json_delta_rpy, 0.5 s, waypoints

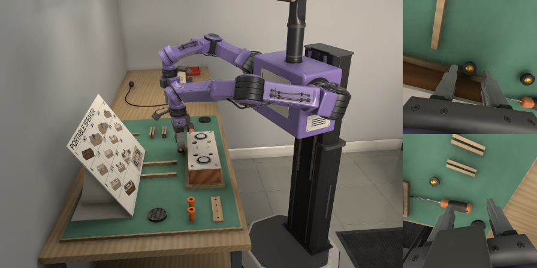R 438 -339 152, 0 0 -100, 17 -99 0, 61. L 489 -114 67, 0 0 -100, -22 -98 0, 44. Base. Camera 872 1084 732, -33 -83 -45, -92 39 -4

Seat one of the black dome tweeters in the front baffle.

{"right": {"position": {"x": -0.2, "y": 0.2, "z": 0.1}, "rotation": {"roll": 0.1, "pitch": 0.0, "yaw": -0.1}}, "left": {"position": {"x": -0.6, "y": 0.6, "z": -28.1}, "rotation": {"roll": -0.1, "pitch": -0.1, "yaw": 0.0}}, "base": {"forward": 0.1, "left": 0.0, "turn_left": 0.0}}
